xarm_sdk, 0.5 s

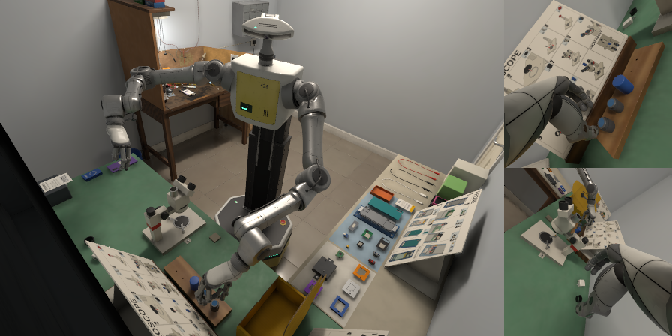R 648 -342 251, 34 -6 -94, 41 91 9, 70, tips 12 8 134, 26 94 136, 6 94 136, -11 43 71. L 855 248 87, 29 5 -96, -70 70 -17, 40, tips 14 -23 134, 26 -79 136, 7 -80 136, -11 -43 71. Base. Camera 1194 499 956, -71 -33 -62, -47 88 7
right.set_servo_cartesian([647.6, -342.1, 250.6, 174.6, 19.4, 153.6])
right.set_gripper_position(571)
right.move_thumb(11.6, 7.8, 133.7)
right.move_index(25.6, 93.7, 135.7)
right.move_middle(6.4, 93.6, 135.7)
right.move_ring(-10.6, 43.5, 71.1)
left.set_servo_cartesian([855.0, 248.2, 86.6, -169.8, 13.9, -132.5])
left.set_gripper_position(329)
left.move_thumb(14.0, -22.8, 134.4)
left.move_index(25.6, -78.5, 135.9)
left.move_middle(7.2, -79.6, 135.6)
left.move_ring(-10.7, -43.4, 70.8)
base.move(0.0, 0.0, 0.0)

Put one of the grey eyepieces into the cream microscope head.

right.set_servo_cartesian([648.5, -340.4, 250.2, 174.6, 19.4, 153.6])
right.set_gripper_position(568)
right.move_thumb(11.6, 7.3, 133.7)
right.move_index(25.7, 93.9, 135.7)
right.move_middle(6.4, 94.2, 135.6)
right.move_ring(-10.6, 43.5, 71.2)
left.set_servo_cartesian([855.0, 251.8, 86.7, -169.8, 13.9, -132.5])
left.move_thumb(14.3, -22.6, 134.4)
left.move_middle(7.1, -79.2, 135.6)
left.move_ring(-10.5, -43.2, 70.8)
base.move(-0.1, 0.1, 0.0)
